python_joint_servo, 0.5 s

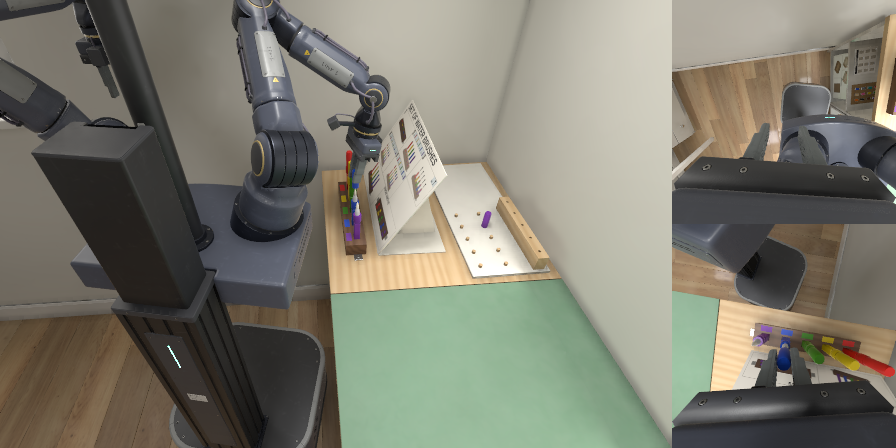R joints -34 62 -99 129 58 70 151, 264 -322 207, -10 18 -98, 89 46 -1, 18. L joints -17 -21 1 121 -18 87 20, 236 236 422, 0 0 -100, 0 -100 0, 40. Torso joints 589. Base. Camera -591 -410 806, 73 12 -67, 15 -99 -2
right.servo_j([-0.599, 1.090, -1.721, 2.250, 1.007, 1.213, 2.635])
right.gripper.move(0.018)
left.servo_j([-0.291, -0.372, 0.022, 2.114, -0.321, 1.514, 0.348])
left.gripper.move(0.040)
torso.move(0.589)
base.move(0.000, 0.000, 0.000)

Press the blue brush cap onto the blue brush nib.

right.servo_j([-0.513, 1.110, -1.598, 2.260, 1.103, 1.140, 2.579])
right.gripper.move(0.000)
